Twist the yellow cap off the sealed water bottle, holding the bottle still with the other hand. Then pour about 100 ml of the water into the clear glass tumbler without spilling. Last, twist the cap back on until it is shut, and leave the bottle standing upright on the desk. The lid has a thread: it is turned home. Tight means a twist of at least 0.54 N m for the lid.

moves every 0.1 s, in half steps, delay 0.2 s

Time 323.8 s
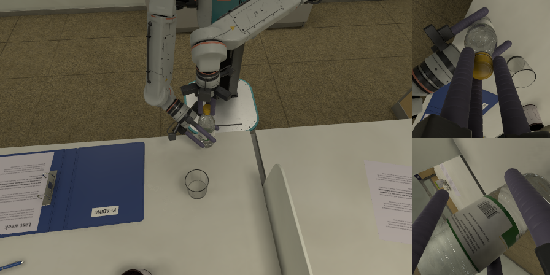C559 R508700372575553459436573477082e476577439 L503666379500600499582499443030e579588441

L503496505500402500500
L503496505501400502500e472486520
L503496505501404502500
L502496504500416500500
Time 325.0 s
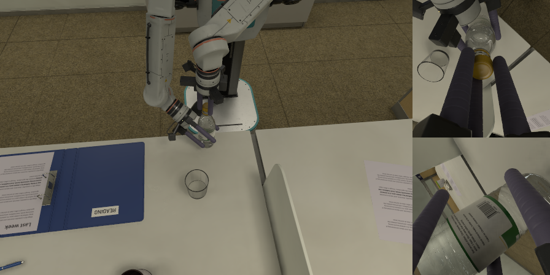C559 R508700372575552459437574478082e475577438 L503663379500600501557500582030e568579451

L504474503
R498496501 L506452499500504500500
R479494493497498504500 L522442480500514500500
R455494482493498504500e481512489 L540446463500524500500
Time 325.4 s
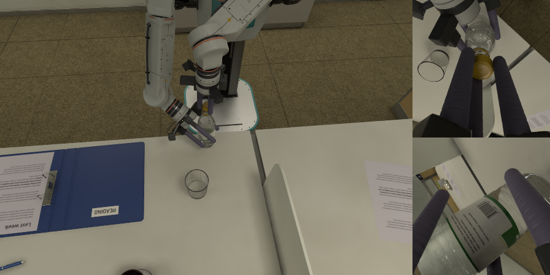C559 R508700372575552459437574478082e475577438 L503661379500600500557500582030e568578451

R431494469491498504500e468518485 L548468452500532500500
R413492458489498505500e459522485 L547496450500534500500
R407490452489498505500e455528482 L546518453500534500500
R412490448487498506500e457532481 L543532456498536501500
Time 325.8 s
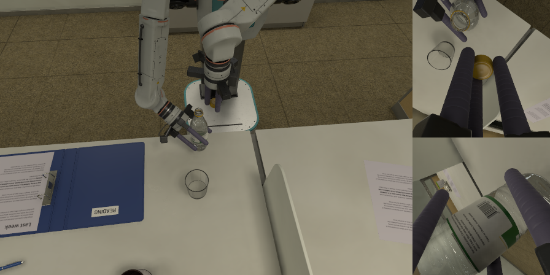C559 R499699368575552458436572473082e470579437 L510651372500600500570500571030e571580449

R419488435482498509500e461536479 L542554459497534499500
R432488424478496511500e466544477 L539576465499530498500
R445488411478496511500e475550472 L534586470500526500500
R460490404476496510500e483556470 L528586475498524501500
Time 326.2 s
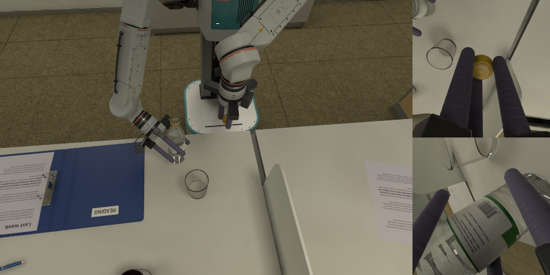C559 R479698354574550455433565464082e461585433 L519659361500600501587500550030e576588442

R476488401472496511500e491560469 L521568483498518501500
R492488397470496512500e498564470 L515544490498512501500
R511488396470496512500e507568470 L509518496
R531492400471496514500e518570469
